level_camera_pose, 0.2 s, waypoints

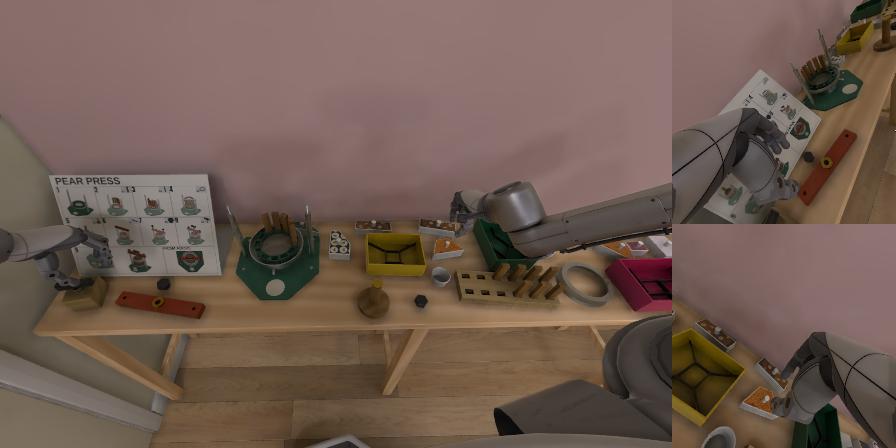R 315 583 516, 0 100 7, -2 -7 100, 18, tips 15 27 134, 16 75 135, 7 47 80, -11 44 71. L -530 540 349, 0 100 0, -48 0 -87, 48, tips 13 -18 134, 24 -83 136, 6 -83 135, -11 -84 131. Base. Head -15 48. Camera 1598, 0 75 67, 100 0 0
R579646379500600507498493600018t500500500i500500500m500500500r500500500 L367635337500600500452500413048t500500500i500500500m500500500r500500500 B500500500 E500500

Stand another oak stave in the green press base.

R592650372500600507502493600017m500499500 Lr500499500 E501500
